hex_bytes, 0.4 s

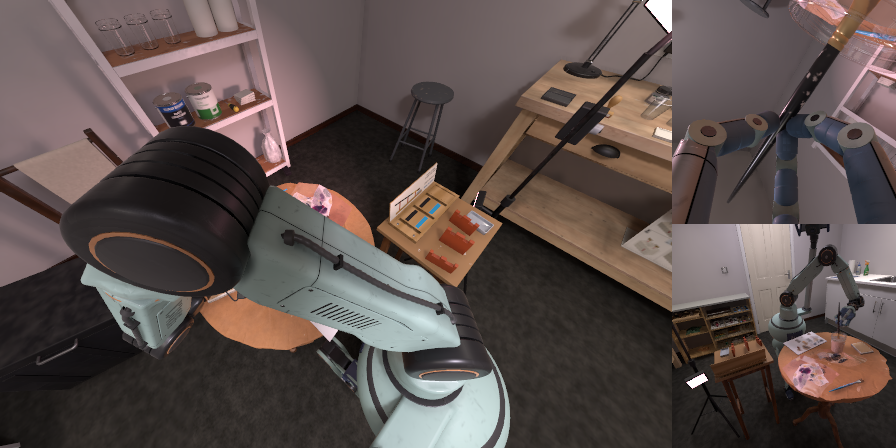R -215 473 303, 36 19 91, -93 0 37, 4, tips 0 -13 146, 8 7 144, -5 6 145. Base. Head -45 55. Camera 665, 0 82 57, 100 0 0

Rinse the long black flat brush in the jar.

7E288C897800800800FF0800800800800800800800800800800800800800800
